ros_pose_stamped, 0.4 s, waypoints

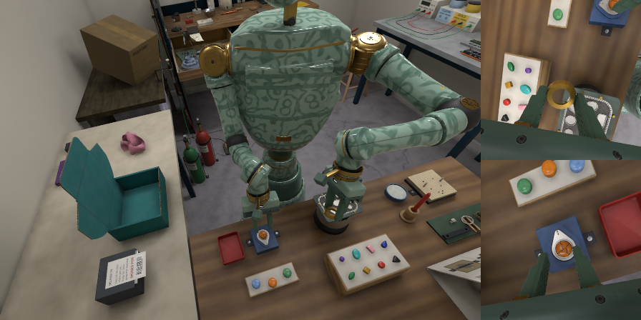R 484 -74 73, 31 10 -95, 24 -97 -2, 35. L 473 126 175, 30 -8 -95, -91 -32 -26, 40. Base. Camera 815 -60 769, -66 -12 -74, -9 99 -8
right_pose: {position: {x: 0.4838, y: -0.0737, z: 0.0726}, orientation: {x: -0.979, y: -0.118, z: -0.162, w: 0.031}}
right_gripper: {position: 0.0346}
left_pose: {position: {x: 0.4725, y: 0.1258, z: 0.1750}, orientation: {x: -0.800, y: 0.580, z: -0.147, w: 0.054}}
left_gripper: {position: 0.0398}
base: {forward: 0.0000, left: 0.0000, turn_left: 0.000}

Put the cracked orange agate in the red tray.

right_pose: {position: {x: 0.4957, y: -0.0744, z: 0.0477}, orientation: {x: -0.979, y: -0.118, z: -0.164, w: 0.031}}
left_pose: {position: {x: 0.4725, y: 0.1256, z: 0.1750}, orientation: {x: -0.800, y: 0.580, z: -0.147, w: 0.054}}
left_gripper: {position: 0.0277}
